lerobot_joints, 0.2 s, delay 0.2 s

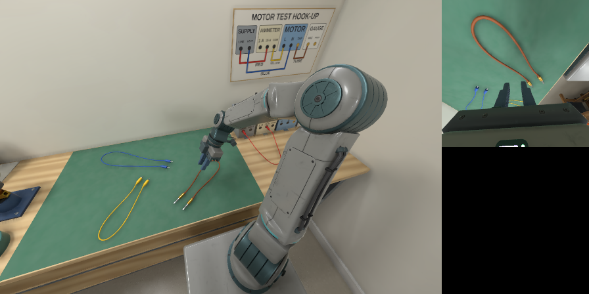R joints 63 21 69 125 13 49 -102, 420 86 102, -7 48 -87, -99 -14 0, 24. Torso joints 414. Base. Camera 2 127 609, 69 -21 -69, -29 -96 0
{"j1.pos": 62.5, "j2.pos": 20.9, "j3.pos": 68.7, "j4.pos": 124.9, "j5.pos": 12.9, "j6.pos": 49.4, "j7.pos": -101.7, "grip.pos": 22, "t1.pos": 414.2, "forward.pos": 0.0, "left.pos": 0.0, "turn_left.pos": 0.0}

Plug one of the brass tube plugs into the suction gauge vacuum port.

{"j1.pos": 48.0, "j2.pos": 27.2, "j3.pos": 69.2, "j4.pos": 125.3, "j5.pos": 4.9, "j6.pos": 51.2, "j7.pos": -104.7, "grip.pos": 22, "t1.pos": 414.1, "forward.pos": -0.1, "left.pos": 0.0, "turn_left.pos": 0.0}
